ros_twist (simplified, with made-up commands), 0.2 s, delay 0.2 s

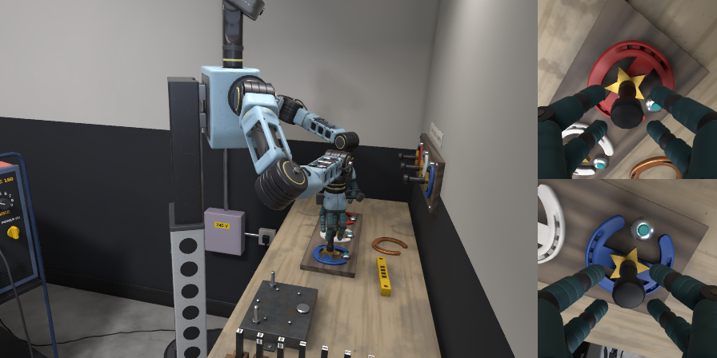R 313 -257 99, 0 0 -100, -15 -99 0, 37, tips 18 -27 131, 19 27 131, -19 27 131, -19 -27 131. L 462 2 99, 0 0 -100, 100 9 0, 38, tips 19 27 131, 19 -27 131, -19 -27 131, -19 27 131. Base. Camera -154 -1258 609, 24 92 -30, 97 -25 3

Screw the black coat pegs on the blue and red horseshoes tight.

right_twist: {linear: {x: -0.003, y: 0.003, z: 0.000}, angular: {x: -0.01, y: -0.01, z: 2.21}}
right_gripper: {position: 0.038}
right_thumb: {thumb_x: 0.000, thumb_y: 0.000, thumb_z: 0.000}
right_index: {index_x: 0.000, index_y: 0.000, index_z: 0.000}
right_middle: {middle_x: 0.000, middle_y: 0.000, middle_z: 0.000}
right_ring: {ring_x: 0.000, ring_y: 0.000, ring_z: 0.000}
left_twist: {linear: {x: 0.000, y: 0.001, z: 0.002}, angular: {x: -0.02, y: -0.01, z: 2.21}}
left_gripper: {position: 0.038}
left_thumb: {thumb_x: 0.000, thumb_y: 0.000, thumb_z: 0.000}
left_index: {index_x: 0.000, index_y: 0.000, index_z: 0.000}
left_middle: {middle_x: 0.000, middle_y: 0.000, middle_z: 0.000}
left_ring: {ring_x: 0.000, ring_y: 0.000, ring_z: 0.000}
cmd_vel: {linear: {x: 0.000, y: 0.000}, angular: {z: 0.00}}
